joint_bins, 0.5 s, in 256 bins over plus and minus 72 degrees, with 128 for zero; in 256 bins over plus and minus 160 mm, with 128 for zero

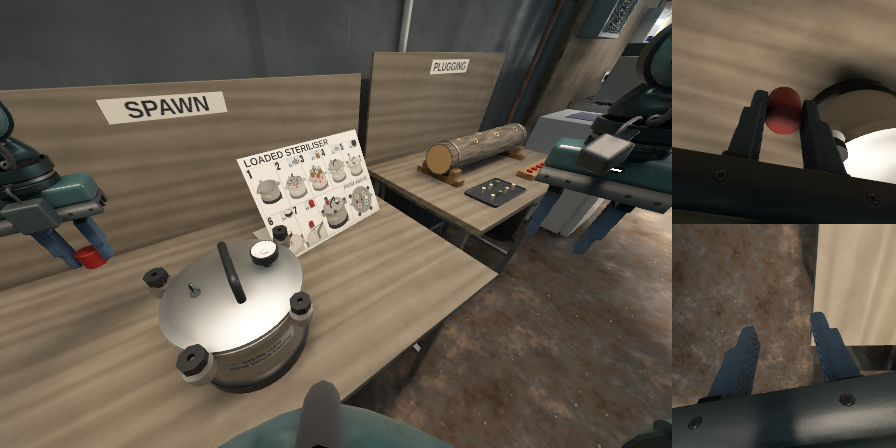R joints 132 73 -104 116 -67 108 94, 345 -330 270, 0 0 -100, 74 67 0, 44. L joints 107 75 -87 109 -80 107 -115, 390 375 220, 0 1 -100, 50 -87 0, 28. Torso joints 294. Base. Camera 116 -4 475, 79 -4 -61, -5 -100 0

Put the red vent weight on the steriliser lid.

128 128 128 128 128 128 128 102 136 103 130 143 145 125 171 55 128 128 128 128
